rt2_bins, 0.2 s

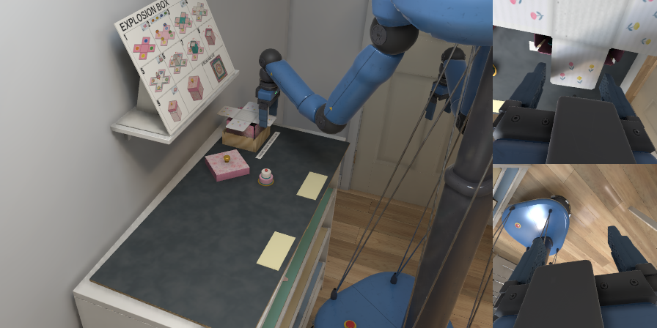R 289 -369 966, 0 0 -100, 0 -100 0, 94. L 558 235 993, 0 0 -100, 55 -84 0, 83. Base. Camera -700 1139 1881, 69 -44 -58, -54 -84 1

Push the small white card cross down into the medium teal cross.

0 128 128 128 128 128 128 0 130 130 139 128 128 128 76 128 128 128
